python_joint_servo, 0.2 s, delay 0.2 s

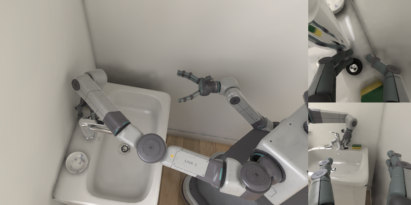R joints 13 -5 -37 124 21 -45 67, 557 122 966, 60 79 -7, 80 -60 5, 126, tips 0 -75 146, 12 74 147, -12 74 147. L joints 92 39 -67 35 -136 99 11, 700 568 874, -16 45 -88, 94 34 0, 30, tips 0 24 146, 12 -23 147, -12 -23 147. Torso joints 183. Camera 204 656 1913, 33 -35 -88, -60 -80 9
right.servo_j([0.222, -0.094, -0.653, 2.166, 0.368, -0.786, 1.171])
right.gripper.move(0.126)
right.move_thumb(0.000, -0.075, 0.146)
right.move_index(0.012, 0.074, 0.147)
right.move_middle(-0.012, 0.074, 0.147)
left.servo_j([1.608, 0.678, -1.171, 0.610, -2.382, 1.734, 0.188])
left.gripper.move(0.030)
left.move_thumb(0.000, 0.024, 0.146)
left.move_index(0.012, -0.023, 0.147)
left.move_middle(-0.012, -0.023, 0.147)
torso.move(0.183)

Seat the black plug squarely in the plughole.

left.servo_j([1.616, 0.691, -1.172, 0.636, -2.377, 1.753, 0.193])
